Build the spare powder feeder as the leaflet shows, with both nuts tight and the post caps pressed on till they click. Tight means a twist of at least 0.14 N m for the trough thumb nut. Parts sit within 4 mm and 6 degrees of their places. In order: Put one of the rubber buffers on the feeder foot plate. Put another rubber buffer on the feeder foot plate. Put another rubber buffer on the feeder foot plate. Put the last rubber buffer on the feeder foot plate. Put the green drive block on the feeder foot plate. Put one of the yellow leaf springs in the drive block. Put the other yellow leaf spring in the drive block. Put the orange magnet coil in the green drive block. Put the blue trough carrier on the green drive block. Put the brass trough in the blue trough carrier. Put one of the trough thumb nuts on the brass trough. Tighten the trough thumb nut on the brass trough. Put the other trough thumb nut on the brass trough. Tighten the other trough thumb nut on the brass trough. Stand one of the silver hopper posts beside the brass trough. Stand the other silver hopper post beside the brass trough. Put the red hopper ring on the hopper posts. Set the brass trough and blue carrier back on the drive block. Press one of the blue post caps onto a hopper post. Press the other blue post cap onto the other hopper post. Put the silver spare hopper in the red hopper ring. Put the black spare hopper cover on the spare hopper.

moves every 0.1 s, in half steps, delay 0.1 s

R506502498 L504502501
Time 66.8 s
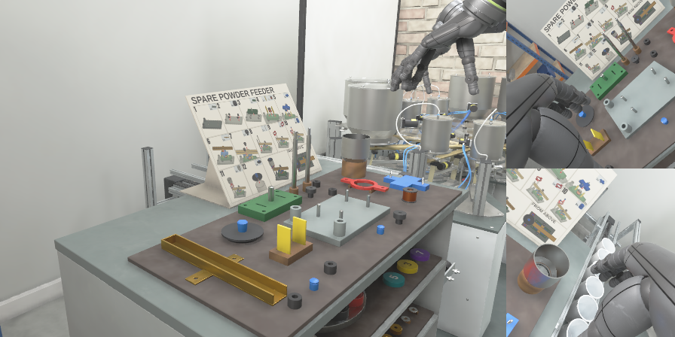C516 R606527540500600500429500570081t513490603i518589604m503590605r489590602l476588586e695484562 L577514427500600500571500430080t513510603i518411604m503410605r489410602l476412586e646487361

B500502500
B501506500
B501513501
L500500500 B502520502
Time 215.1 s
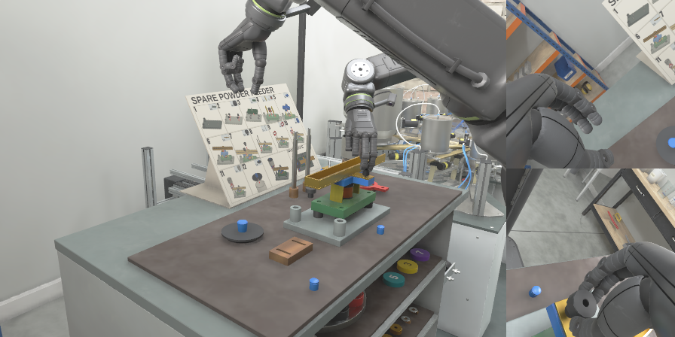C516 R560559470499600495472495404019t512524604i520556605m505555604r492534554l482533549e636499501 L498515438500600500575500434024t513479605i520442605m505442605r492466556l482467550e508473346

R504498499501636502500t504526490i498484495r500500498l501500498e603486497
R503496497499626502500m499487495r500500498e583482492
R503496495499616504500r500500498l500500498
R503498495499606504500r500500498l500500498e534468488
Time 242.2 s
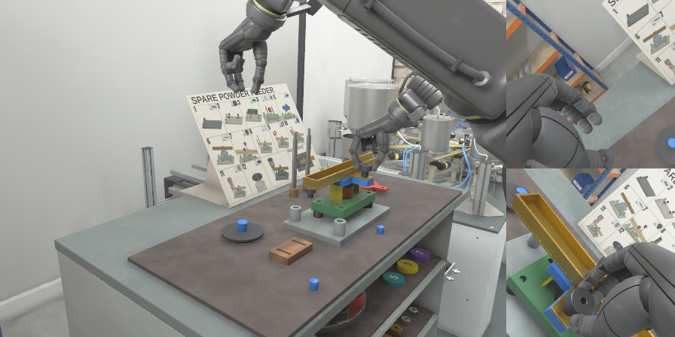C516 R561559469494600503412494546019t513524604i521557605m504553605r492536547l482535543e643495501 L498515438500600500575500434024t513479605i520442605m505442605r492466556l482467550e508473346

R502494499t500499500i500501500
R502494499500496500500t500499500i500502500m500502500
R502492499499462498500t500498500i499502500m500502500e532498497
R501490498499420498500t500495500i500504500m500506500r500500501l500500501e559500495
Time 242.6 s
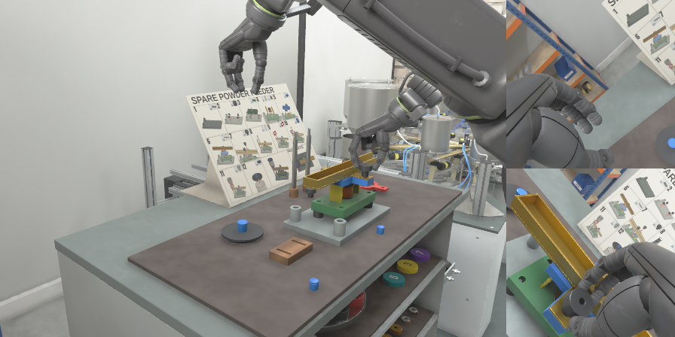C516 R561559469495600502410494542023t513522604i521560606m504555605r492536547l482535543e645495500 L498515438500600500575500434024t513479605i520442605m505442605r492466556l482467550e508473346

R501492498499392498500i499503500r500499503l500499503e563498494
R500492500499384502500t500497500i499501500m501504500e546502495
R497494503499386504500i499499500r500498505l500499503e524526503
R492494502499386504500r500500503e500552513
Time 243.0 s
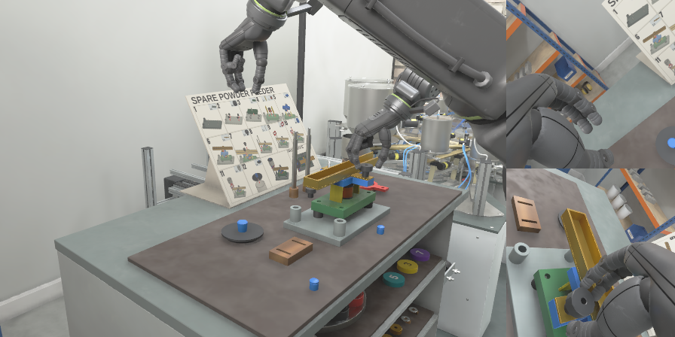C516 R562558469496600500402496483031t513518604i520563606m505561605r492534550l482534546e653495500 L498515438500600500575500434024t513479605i520442605m505442605r492466556l482467550e508473346

R494496502497382505500r500500503l501498503
R495496497497374503500r500500503
R498496494495368504500r500500502l501499502
R498496492494364502500r500500502e398532507
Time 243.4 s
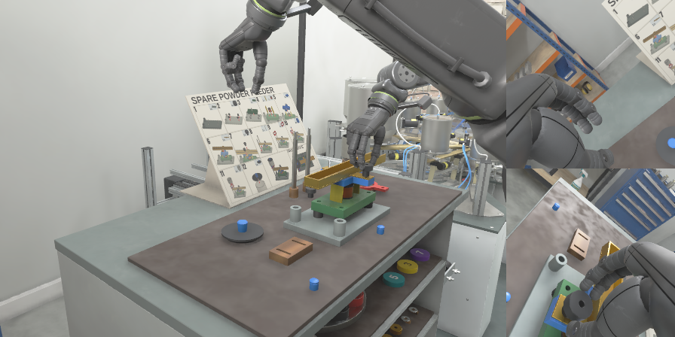C516 R561558470497600498428496431031t513517604i520561606m505561605r492534554l482532548e651503502 L498515438500600500575500434024t513479605i520442605m505442605r492466556l482467550e508473346

R498498492496366501500l500500501e385512498
R498500492496372501500e383500490
R497504490498380501500e376454474
R500504494499412498500e402440470
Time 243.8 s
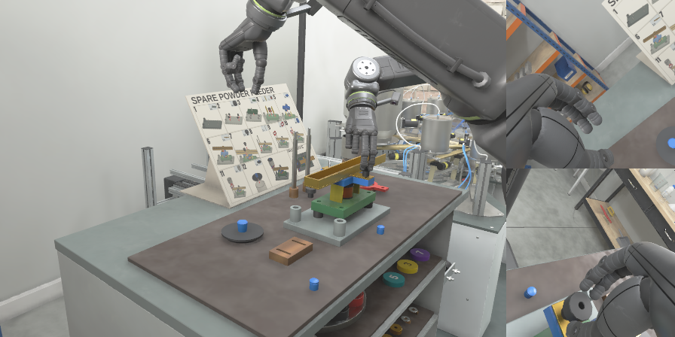C516 R560558469499600494501494400031t513517604i520561606m505561605r492534555l482532550e630505502 L498515438500600500575500434024t513479605i520442605m505442605r492466556l482467550e508473346

R501500498501448498500
hold
hold
hold
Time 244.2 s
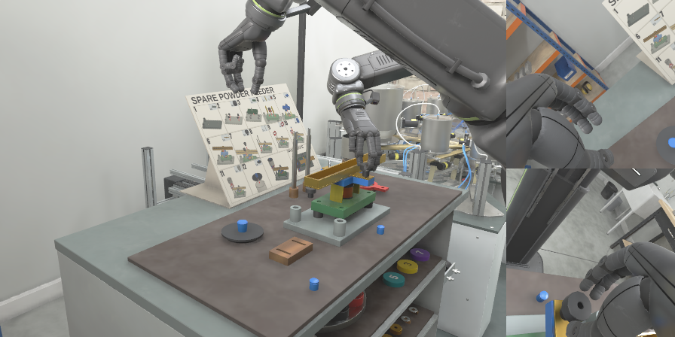C516 R560558469501600494523494403031t513517604i520561606m505561605r492534555l482532550e622498499 L498515438500600500575500434024t513479605i520442605m505442605r492466556l482467550e508473346

hold
hold
R502504499t500501500i500497499m500499500
R502506501t500505500i500494499m500496500
Ri500494500
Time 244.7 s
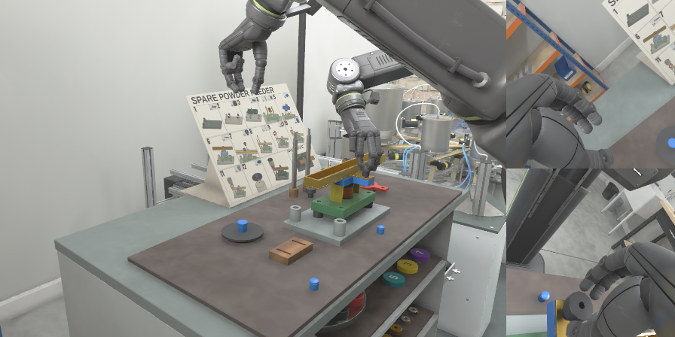C516 R560559469502600494523494403029t513518604i520560605m505560605r492534555l482532550e622499499 L498515438500600500575500434024t513479605i520442605m505442605r492466556l482467550e508473346

R502502501500508500500t500504500m500496500
R504500501500542500500t500499500i500501500m500496500e538494508
R504502501500584500500m500496500
R504502501500616500500t501511497i499493498m500496498r500500499e608512521
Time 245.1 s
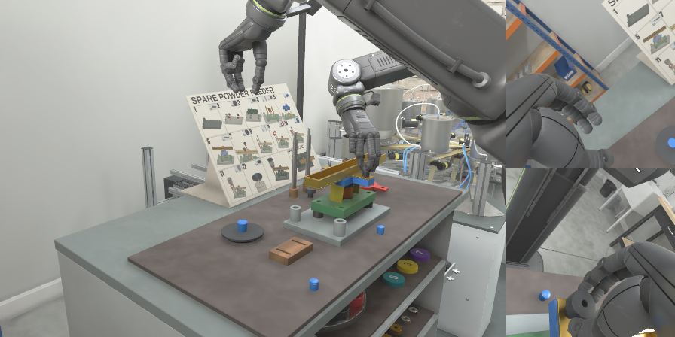C516 R560559469501600494518494402024t512520605i520557606m505556605r492534555l482532550e624499499 L498515438500600500575500434024t513479605i520442605m505442605r492466556l482467550e508473346

R505500503501630502500t502523493i498487497m499492496r500500497l500501498
R504498501499636502500t503529489i498484495m499488494l501500498
R504496501499634502500l501500498e601482496
R504496499499624502500t505525490i497483495m500488495r500500498l501500498e576468488
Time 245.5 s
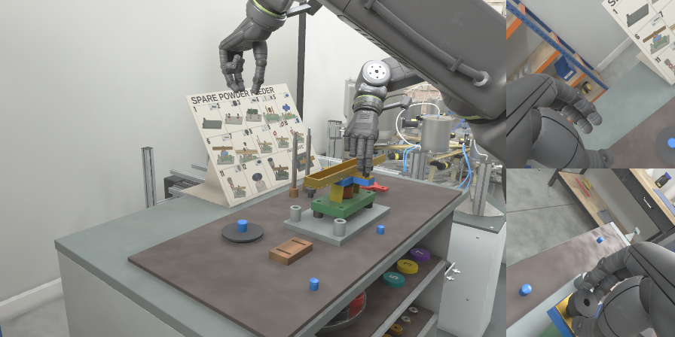C516 R561560470498600496444496417018t510525603i521556605m505554604r492534553l482533548e645498501 L498515438500600500575500434024t513479605i520442605m505442605r492466556l482467550e508473346

R503496497499612502500t506525490r500500498
R503496495499602502500i497483494r500500498l500500498e529460485
R505498494499598502500r500500498l500500498e519492494
R505498494499598502500e510522505
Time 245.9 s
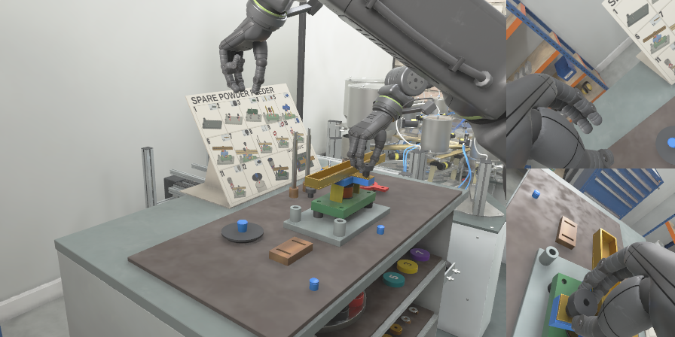C516 R561560470496600498406496466018t511524604i520556605m505554604r492534551l483533546e652492499 L498515438500600500575500434024t513479605i520442605m505442605r492466556l482467550e508473346

R503496497501606502500t507526489r500500498l500501498
R501494498503618503500
R499494498504606505500
R498494499504572505500r500501499l500501499
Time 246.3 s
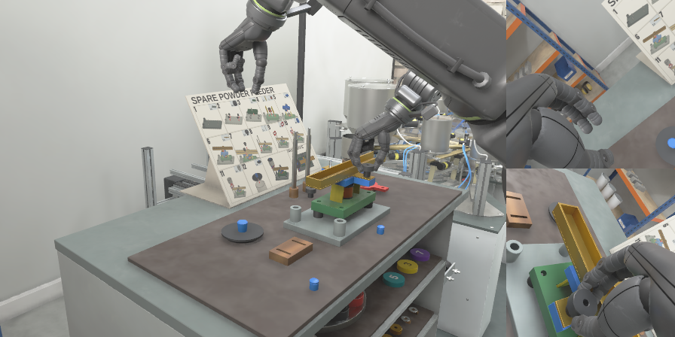C516 R562560470496600501403496525018t511524604i521555605m505553604r492534549l482534543e647495500 L498515438500600500575500434024t513479605i520442605m505442605r492466556l482467550e508473346

R498496499501536504500
hold
Rt505519493i497487496m499493497r499501499l500501500
Rt505518494
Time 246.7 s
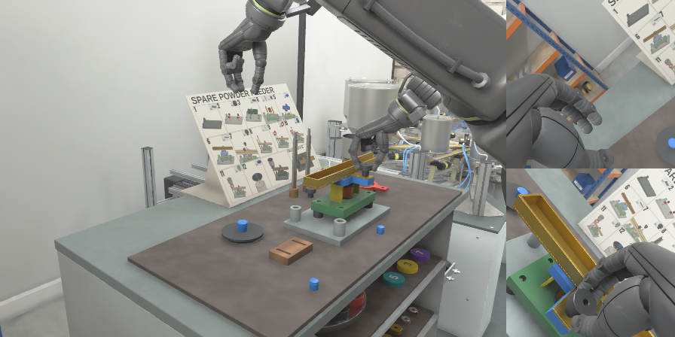C516 R561559470494600503412494547018t512524604i521556605m505553604r492535548l482535543e644495500 L498515438500600500575500434024t513479605i520442605m505442605r492466556l482467550e508473346

hold
R501496498t503512497i499491498m500495499
Rt500503500i500498500m500499500
R501494498t499500500i501500500m500501500
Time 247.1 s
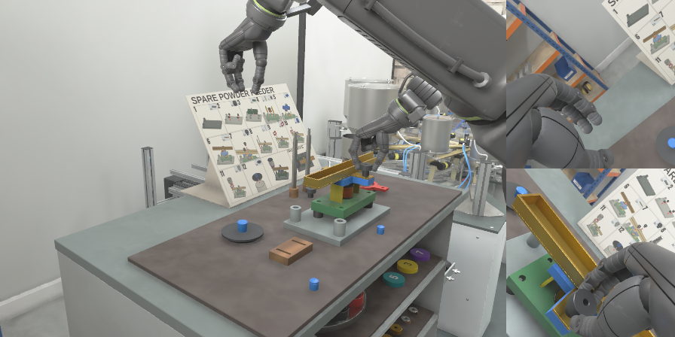C516 R561559470494600503412494547019t512523604i520556606m505553605r491536547l482535543e644495500 L498515438500600500575500434024t513479605i520442605m505442605r492466556l482467550e508473346

R501494498t500499499i500501499m500502499
R501492498500486500500t500499499i500502499m500502499
R501490498499448498500t500498500i500502500m500503500
R502492499499410498500t500495500i500504500m500505500r500500501l500499502e563504496
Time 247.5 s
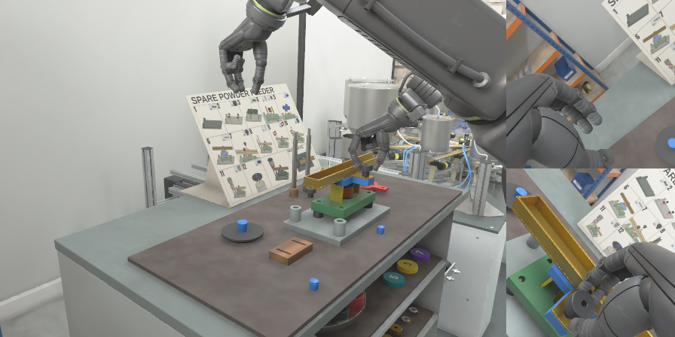C516 R561559470495600502410494543024t512521604i520558605m505556604r491536547l482535543e646495500 L498515438500600500575500434024t513479605i520442605m505442605r492466556l482467550e508473346

R502492499500390500500t501496500i500503500m501504500r501497503
R500494500499384502500t501498500m501503501r500499505l501498505
R496494501499386504500r500499503l500499503e514536506
R492494502497384505500r500500502l500500503
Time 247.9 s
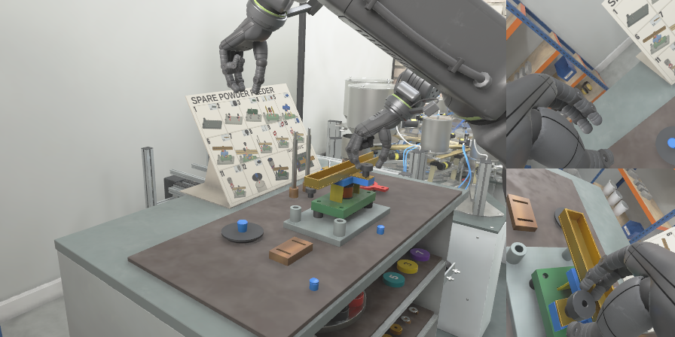C516 R562558469497600500401497486031t512517604i520561605m505561605r492534551l482533546e653495500 L498515438500600500575500434024t513479605i520442605m505442605r492466556l482467550e508473346

R494496500497380505500r500500502l500500501
R495496497497372503500l500500501
R496496493495368504500r500500502l500500501
R498496492494364502500r500500502e391530505
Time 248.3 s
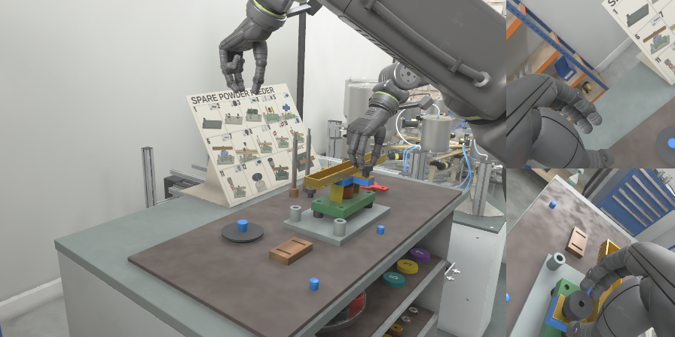C516 R561558470497600498432496427031t513517604i520562605m505561605r492534553l482533548e646505502 L498515438500600500575500434024t513479605i520442605m505442605r492466556l482467550e508473346

R497498490496368501500e382516497
R497502490498374501500l501500501e380496487
R497504490498388499500r500500501e379448471
R500504494499422498500e410438470
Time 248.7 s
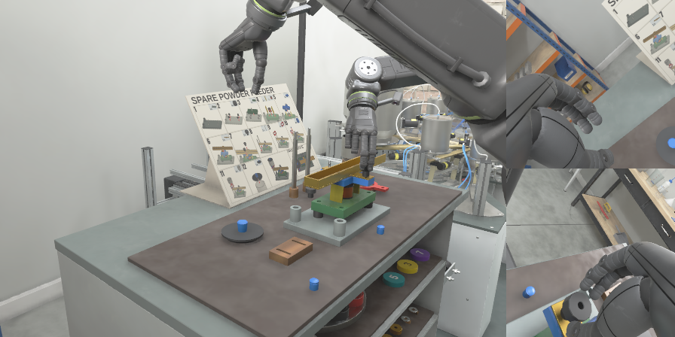C516 R560558469499600494498494400031t513517604i520562605m505561605r492534555l482534549e628505501 L498515438500600500575500434024t513479605i520442605m505442605r492466556l482467550e508473346

R501500498l500499501
hold
hold
hold
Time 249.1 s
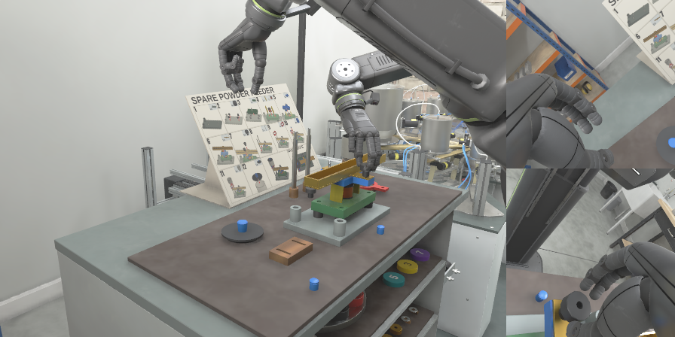C516 R560558468501600494523494403031t513517604i520562605m505561605r492534556l482533550e622498499 L498515438500600500575500434024t513479605i520442605m505442605r492466556l482467550e509473346

hold
hold
R502502501t500503500i500497500m500496500
R505504503t500504500i500495500m500495500
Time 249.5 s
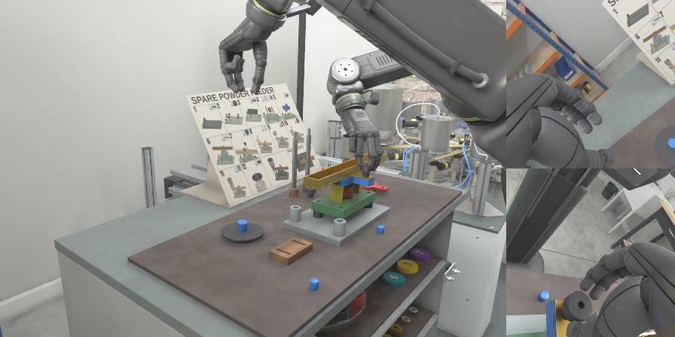C516 R560558469501600494523494403031t513517604i520561605m505561605r492534556l482533550e622498499 L498515438500600500575500434024t513479605i520442605m505442605r492466556l482467550e509473346

R506504505t500504500m500495500
R505502503500506500500t500503500i500495500m500495500
R502500501500536500500t500503500i500495500m500496500e529496506
R502500499500572500500t500499501i499499500m500499500
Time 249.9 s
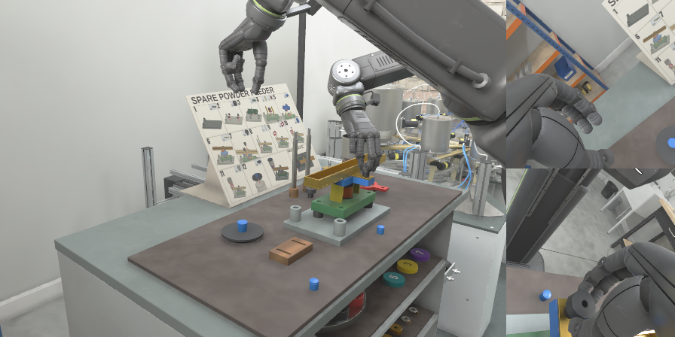C516 R560559469501600494519494402022t512521604i521556606m506555606r492534556l482533550e624499499 L498515438500600500575500434024t513479605i520442605m505442605r492466556l482467550e509473346

R504500499500602500500t501510498i499495499m500495498r500500499l500500499e590506517
R504500499500608500500t503521493i498490497m499490495r500500497l501500498e601520518
R504498499499582502500t504529488i498486495m499486493
Rt505527489l501500498
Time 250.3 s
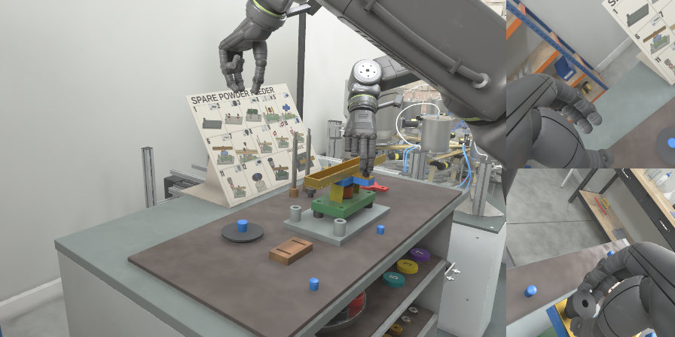C516 R561559469499600495466495406018t511524604i520555605m505554605r492534553l482533549e638500502 L498515438500600500575500434024t513479605i520442605m505442605r492466556l482467550e508473346

Rt505527489i498484495m499485494r500500498l501500498
Rr500500498
Rt506527489r500500498l500500498
hold
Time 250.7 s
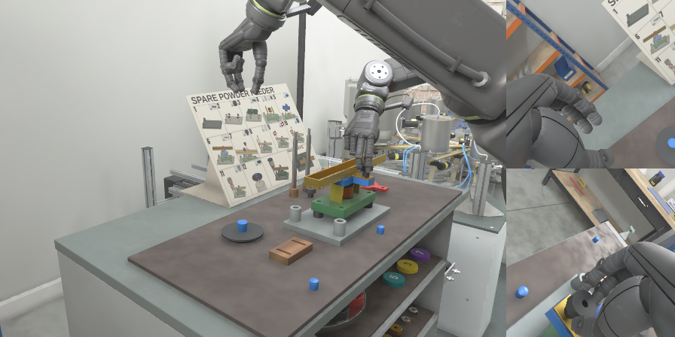C516 R560559469497600494459494409017t511524604i521555605m504552605r492533551l483533547e640501502 L498515438500600500575500434024t513479605i520442605m505442605r492466556l482467550e508473346

Rt506525490i497486495m501488494r500500498l500500498
Rt505523492i497488496m501489495r500500498
R502496499t504521493m500490496r500500498l500501498
Rt504520493i498489496m500491496r500501498
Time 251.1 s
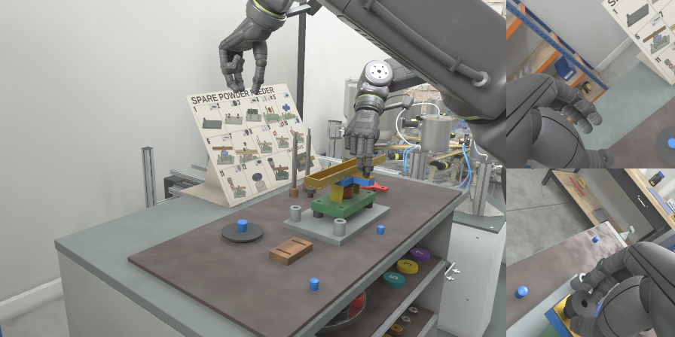C516 R560559469497600494459494409018t512523604i520555606m505552605r492533549l482533545e640501502 L498515438500600500575500434024t513479605i520442605m505442605r492466556l482467550e508473346

Rt504519494
Rt504518494i498490497m500492496l500501499
Rt503520493i498489496m499491496r500501499
Rt503522492i498488496
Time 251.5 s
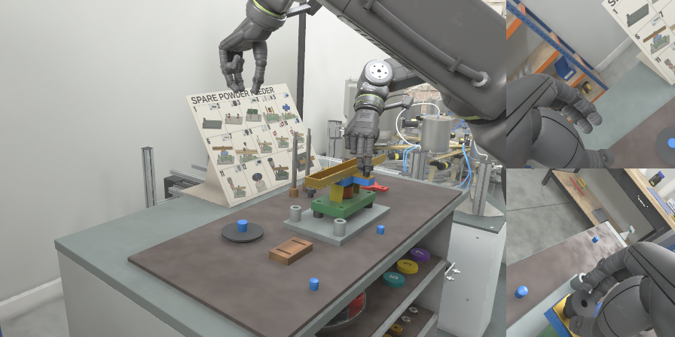C516 R560559470497600494459494409019t513523604i520555605m505553605r492534548l482534543e641501502 L498515438500600500575500434024t513479605i520442605m505442605r492466556l482467550e508473346

Rt504525491i498486496m499488495r499501499l500501500
R503498497500514500500t504528489i498484495m500487494r499501500
R503498497500538500500m500487494
R503498497500562500500t504527489r500501500
R504496499500574500500t505525490i497486495m499488495
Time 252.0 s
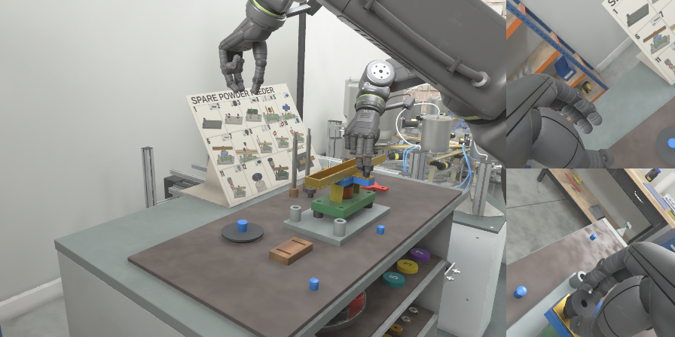C516 R560559470497600495453494412018t512523604i521555606m506552605r491535547l482535543e642500502 L498515438500600500575500434024t513479605i520442605m505442605r492466556l482467550e508473346

R504496499500566500500t505523491i497488495m499489495
R503496497498542501500t505522493i497488496m499490496
Rt504521493i498488496
Rt504523492
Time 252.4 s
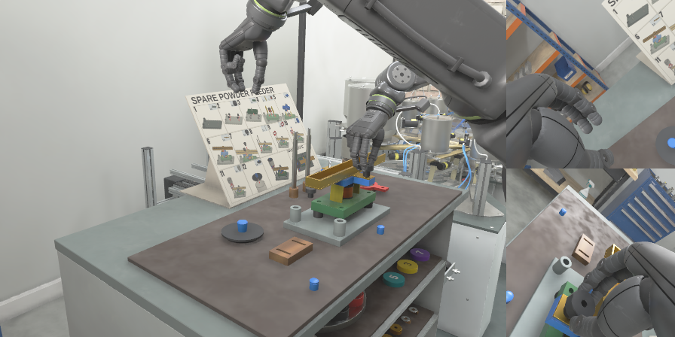C516 R561559470496600496425494435018t512523604i520555605m505553605r491536547l482535543e649497501 L498515438500600500575500434024t513479605i520442605m505442605r492466556l482467550e508473346

hold
hold
R503498497502526499500e510502499
R503498497502552499500e520506498
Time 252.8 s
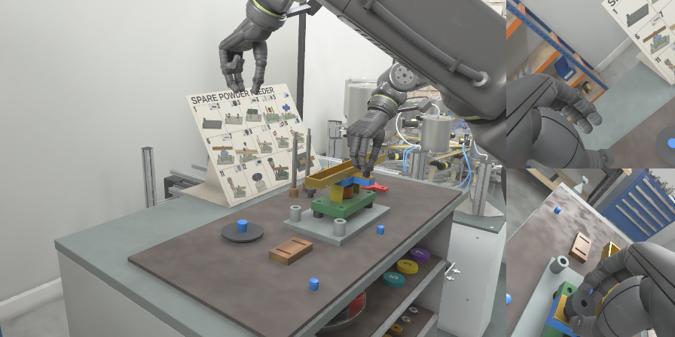C516 R561559470495600496422494438018t512523604i520555605m505553606r491536547l482535543e650497501 L498515438500600500575500434024t513479605i520442605m505442605r492466556l482467550e508473346

R503496497500572500500e529504498
R503496497501574502500e525506499
R501496498499554502500
R501496498501532502500
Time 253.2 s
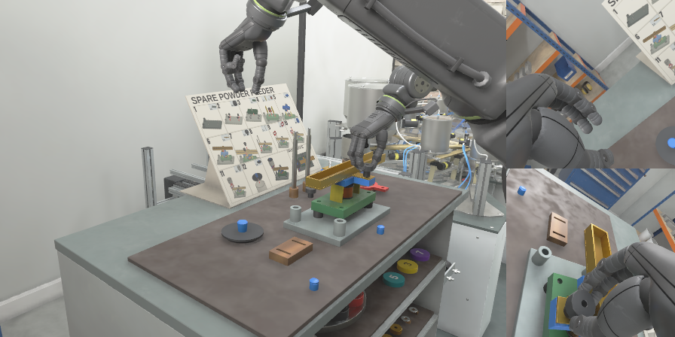C516 R561559470494600498404494472018t512523604i520555605m505553606r491536547l482535543e654498500 L498515438500600500575500434024t513479605i520442605m505442605r492466556l482467550e508473346

hold
hold
hold
hold
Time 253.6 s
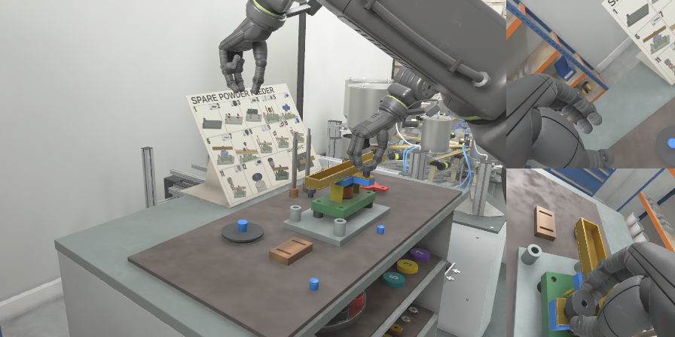C516 R561559470494600499403494477018t512523604i520555605m505553606r491536547l482535543e654498500 L498515438500600500575500434024t513479605i520442605m505442605r492466556l482467550e508473346

R503498497500524500500
R503498497500550500500
R503498495500570500500t504522492
R501496496501574502500
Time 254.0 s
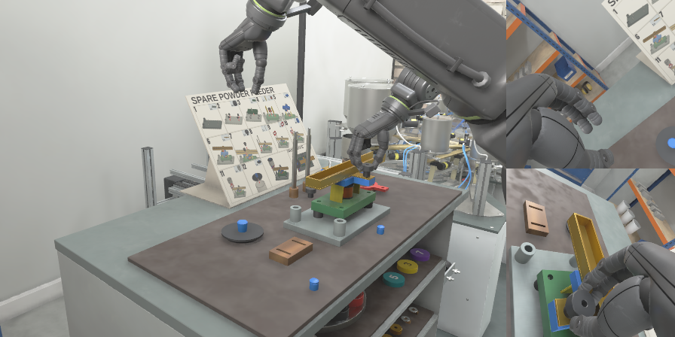C516 R561559470495600500400495497018t512523604i520555605m505553606r491536547l482535543e654498501 L498515438500600500575500434024t513479605i520442605m505442605r492466556l482467550e508473346

R501496496501556502500
R499496498
R501496498501514502500
hold
